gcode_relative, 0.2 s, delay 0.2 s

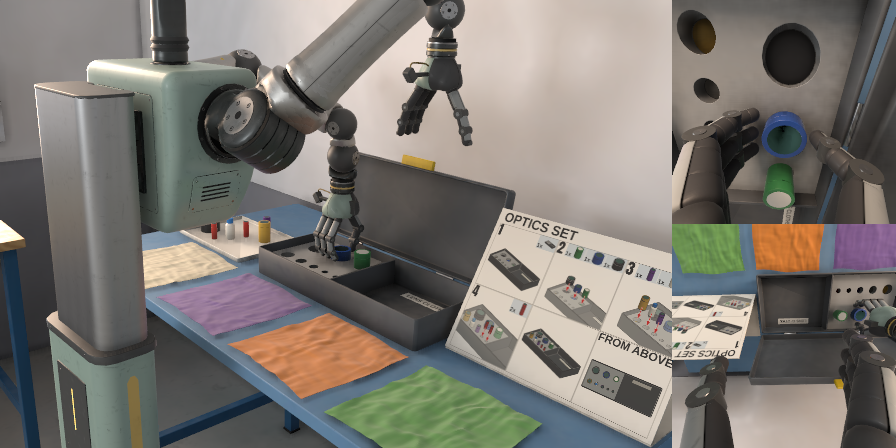R 502 -249 409, 0 0 -100, 0 100 0, 126, tips 0 -75 145, 23 74 147, 0 74 147, -23 74 147. L 537 52 72, 0 0 -100, 100 -5 0, 58, tips 0 39 145, 23 -36 146, 0 -37 146, -23 -37 147. Base. Camera -597 -1107 647, 66 69 -30, 73 -69 2

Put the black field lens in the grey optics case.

T2 G91 G1 X0.1 Y0.0 Z24.9 A0.0 B0.0 C0.0 S68.1
T2 M100 (thumb) 0.0 4.8 0.0
T2 M100 (index) 0.0 -5.1 0.0
T2 M100 (middle) 0.0 -5.2 0.0
T2 M100 (ring) 0.0 -5.2 0.0
